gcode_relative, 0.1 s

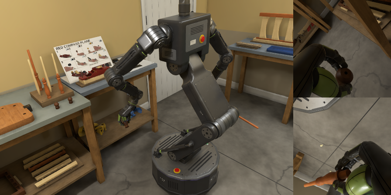R -104 -342 523, -99 13 -10, 10 -3 -99, 16, tips 14 26 124, 23 57 125, 5 57 125, -10 43 56, -22 41 51. L 277 315 563, -6 6 -100, -23 -97 -4, 31, tips 15 -24 124, 24 -70 125, 5 -70 125, -10 -43 56, -22 -42 51. Base. Camera -789 1046 1443, 66 -58 -48, -69 -72 -7

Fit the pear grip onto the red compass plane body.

T1 G91 G1 X0.0 Y0.0 Z0.0 A0.0 B0.0 C0.0 S1.3
T2 G91 G1 X17.6 Y-2.2 Z20.1 A-0.7 B-4.5 C1.3 S15.9
